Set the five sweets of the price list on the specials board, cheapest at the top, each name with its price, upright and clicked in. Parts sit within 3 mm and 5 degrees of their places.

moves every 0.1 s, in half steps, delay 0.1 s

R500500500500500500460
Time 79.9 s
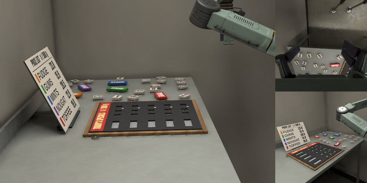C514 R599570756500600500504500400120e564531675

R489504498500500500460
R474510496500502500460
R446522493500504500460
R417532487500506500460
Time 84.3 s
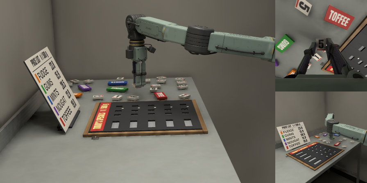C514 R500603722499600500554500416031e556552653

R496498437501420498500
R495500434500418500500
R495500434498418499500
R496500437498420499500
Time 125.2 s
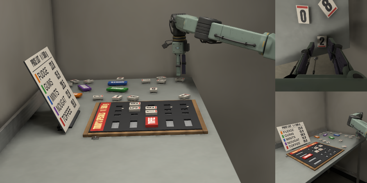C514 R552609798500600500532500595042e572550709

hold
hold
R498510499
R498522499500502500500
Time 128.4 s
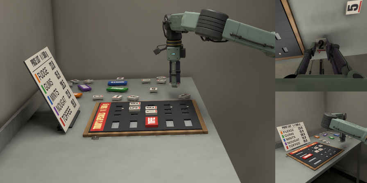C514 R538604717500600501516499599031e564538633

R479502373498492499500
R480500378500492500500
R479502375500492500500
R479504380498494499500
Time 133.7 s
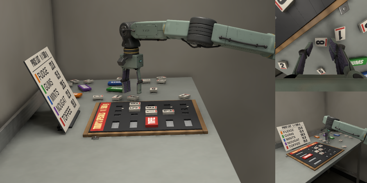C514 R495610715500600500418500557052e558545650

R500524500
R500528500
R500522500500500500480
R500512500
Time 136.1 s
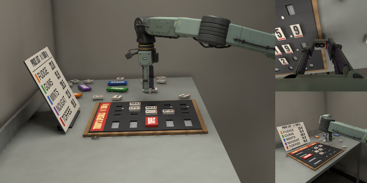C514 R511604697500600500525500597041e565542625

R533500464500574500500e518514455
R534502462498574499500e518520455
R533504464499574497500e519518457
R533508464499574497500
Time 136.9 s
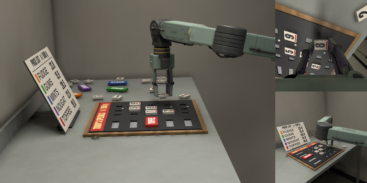C514 R525606682499600500597501523041e574549606

R514520485501530498500
R507512492501516498500
R501504498
hold
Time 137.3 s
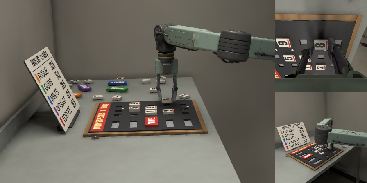C514 R528610679500600501600500498041e577552602

hold
R498506499500498500500
R498512499
R498516499
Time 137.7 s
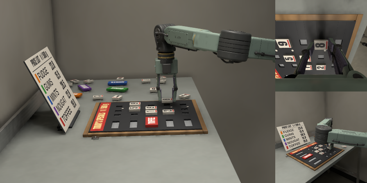C514 R528610679500600500600500498041e577552602

R500518500
R500524500
R500534500
R498536499
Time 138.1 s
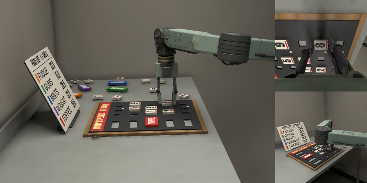C514 R528613679500600501600500498041e576553602

hold
R498520499
R500502500
R500498500
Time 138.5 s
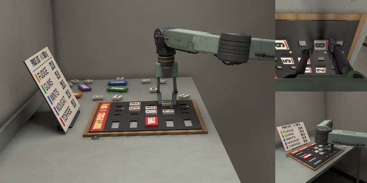C514 R528613679500600500600500498041e576553602

hold
hold
R498498499500500500510
R498498499500500500508
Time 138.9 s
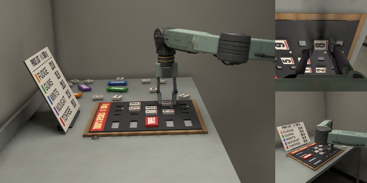C514 R528613679500600500600500498041e576553602

hold
R500498500
R502488501
R502476504500498500500
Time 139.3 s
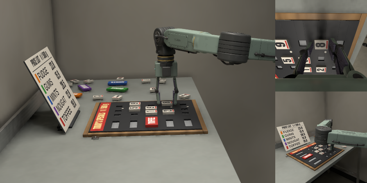C514 R528613679500600500600500498049e576553602

R508472514500490500500
R516474528499480502503
R530478551500464500500
R543482572500448500500
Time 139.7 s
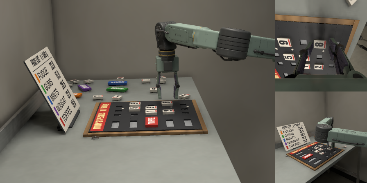C514 R530607682500600500600500506049e576549604

R552492588500436500500
R559502596500430500500
R553510590500434500500
R548516583501440498500
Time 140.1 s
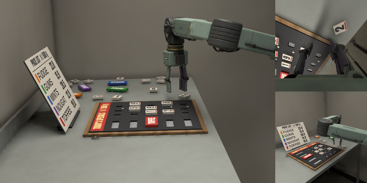C514 R540605699500600500588501547052e571543614

R537520562503454499500
R524520538502470501500
R512512519500484500500
hold
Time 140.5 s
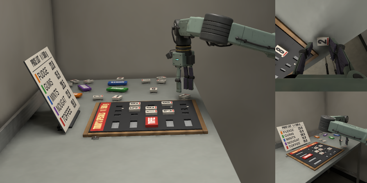C514 R548609713500600500567500574052e566541624

hold
hold
R498514499
R498526499
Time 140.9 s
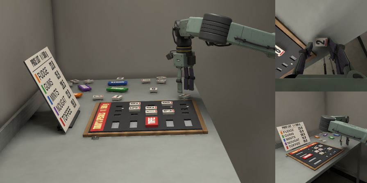C514 R549610713500600500565500576052e566541625

R500528500
R502520501502502501481
R500512500
R500506500500500500500
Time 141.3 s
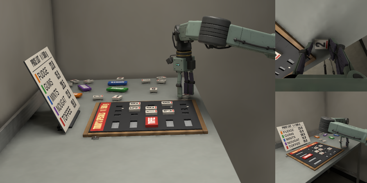C514 R549615714500600500566500576051e565543625

R500502500
hold
hold
hold
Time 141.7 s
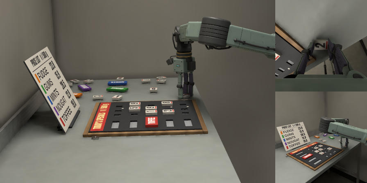C514 R548615713500600500566500576041e565543625

hold
R500486500
R499470497
R498464485500506500500
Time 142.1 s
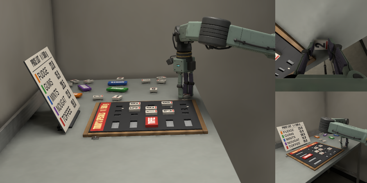C514 R549614713500600500566500576041e565543625

R496466467500514500500
R494470440500524500500
R493474414500532500500e539510423
R491482399498538499500
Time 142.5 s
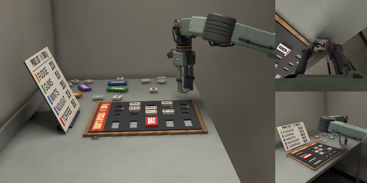C514 R548607706499600500573500569041e569540618

R490486389498544499500
R489494386498544499500
R490500384498544499500
R489508386498544499500
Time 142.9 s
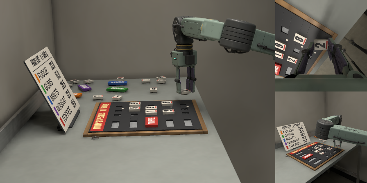C514 R546604684500600501590500544041e581544600

R491512387498546499500
R491516394498542499500
R490518408500536500500
R493522430500528500500
